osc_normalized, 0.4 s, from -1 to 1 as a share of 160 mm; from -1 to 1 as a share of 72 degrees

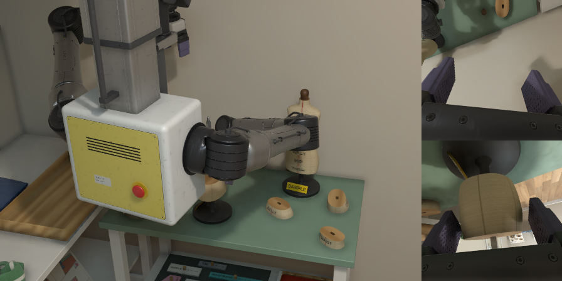R 417 -4 131, -56 4 -83, -12 -99 3, 94. L 540 200 518, 9 -4 -100, 39 92 0, 94. Base. Camera -1025 -772 1126, 78 42 -46, 46 -89 -4

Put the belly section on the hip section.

[0.078, -0.015, 0.068, 0.000, 0.000, -0.014, -1.00, 0.000, 0.000, 0.000, 0.000, 0.000, 0.000, -1.00, 0.000, 0.000, 0.000]
